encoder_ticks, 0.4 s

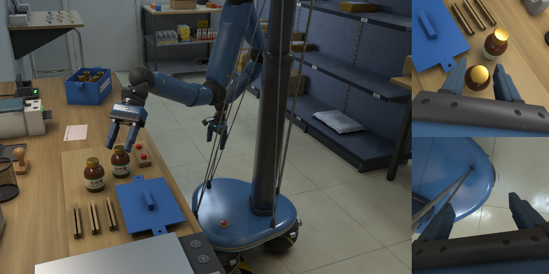R joints 0 -32 72 3 -34 137, 120 -208 527, 10 3 -99, 64 -77 4, 94. L joints 40 11 106 -24 -76 -151, 443 632 956, 22 69 -68, 95 -31 0, 48. Torso joints 680. Base. Camera 219 1578 1465, -2 -89 -45, -100 1 2
2051,1689,2862,2088,1660,3606,94,2502,2179,3251,1780,1180,332,48,680,0,0,2048

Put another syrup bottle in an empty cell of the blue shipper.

2051,1689,2862,2088,1660,3606,94,2502,2179,3252,1780,1179,332,18,680,0,0,2048
